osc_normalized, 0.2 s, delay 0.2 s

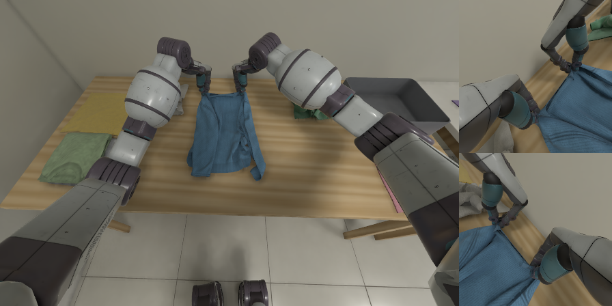R 881 -110 864, -1 0 -100, 94 34 -1, 0, tips 20 46 154, 27 65 155, 6 63 154. L 890 56 861, -2 0 -100, -89 46 2, 0, tips 17 -51 153, 26 -66 155, 6 -62 155. Base. Head -5 57. Camera 203 -6 1385, 54 -4 -84, -8 -100 0

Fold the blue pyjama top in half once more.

[0.103, -0.008, -0.098, -0.035, 0.090, -0.003, 1.00, 0.000, 0.000, 0.000, 0.000, 0.000, 0.000, 0.000, 0.000, 0.000, 0.100, -0.010, -0.094, 0.048, 0.090, -0.001, 1.00, 0.000, 0.000, 0.000, 0.000, 0.000, 0.000, 0.000, 0.000, 0.000, 0.000, 0.000, 0.000, 0.000, 0.000]
